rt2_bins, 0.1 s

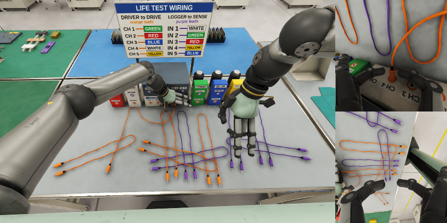R 377 -203 267, -14 18 -97, -98 -17 11, 23, tips 0 -21 129, 23 103 129, 0 20 131, -23 103 129. L 661 -60 36, 14 -41 -90, 12 91 -40, 25, tips 0 23 129, 23 -94 136, 0 -20 131, -23 -95 135. Base. Head -2 53. Camera 130 -4 697, 60 -2 -80, -3 -100 0

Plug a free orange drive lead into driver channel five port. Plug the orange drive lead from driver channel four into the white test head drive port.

0 127 129 127 128 128 128 208 128 128 128 128 128 128 128 128 128 128 128 128 127 129 129 128 128 128 208 128 128 128 128 127 127 128 128 128 128 128 127 128 128 128 128 128
